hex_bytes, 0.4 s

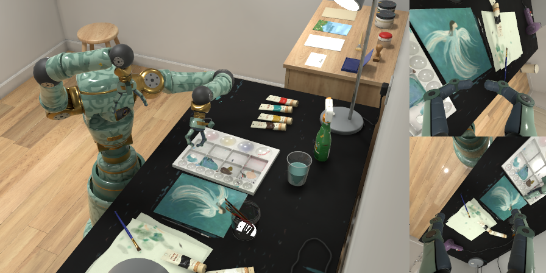R -247 789 1116, 0 100 0, 94 0 35, 83, tips 0 -50 96, 0 49 97. L -60 976 1142, -16 76 -63, -71 -53 -47, 13, tips 0 13 84, 0 -11 84. Camera 1893, -2 63 78, 100 3 0

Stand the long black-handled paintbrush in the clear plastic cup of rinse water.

8007F77FF80080080000080080080080080080088E9E3C42A5A68A685D1D800800800800800800
